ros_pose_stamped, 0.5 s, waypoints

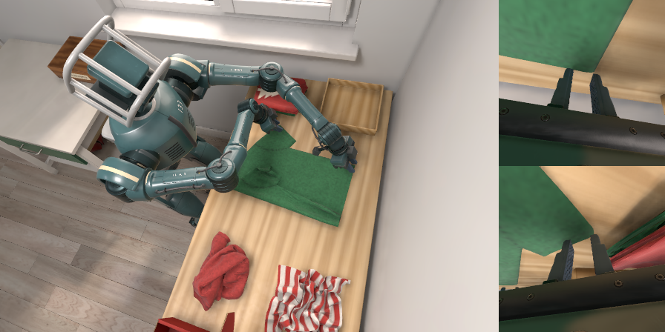R 382 246 30, 39 31 -87, -62 79 0, 26. L 704 150 29, 51 -1 -86, 3 100 1, 26. Base. Camera 634 -365 1045, -27 36 -89, 93 34 -14
right_pose: {position: {x: 0.3820, y: 0.2463, z: 0.0299}, orientation: {x: -0.316, y: 0.913, z: 0.084, w: 0.245}}
right_gripper: {position: 0.0258}
left_pose: {position: {x: 0.7041, y: 0.1504, z: 0.0288}, orientation: {x: 0.018, y: 0.965, z: 0.001, w: 0.262}}
left_gripper: {position: 0.0258}
base: {forward: 0.0000, left: 0.0000, turn_left: 0.000}

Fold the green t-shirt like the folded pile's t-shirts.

right_pose: {position: {x: 0.3819, y: 0.2459, z: 0.0186}, orientation: {x: -0.316, y: 0.913, z: 0.084, w: 0.245}}
left_pose: {position: {x: 0.7035, y: 0.1489, z: 0.0169}, orientation: {x: 0.018, y: 0.965, z: 0.001, w: 0.263}}
base: {forward: -0.0001, left: 0.0002, turn_left: 0.000}
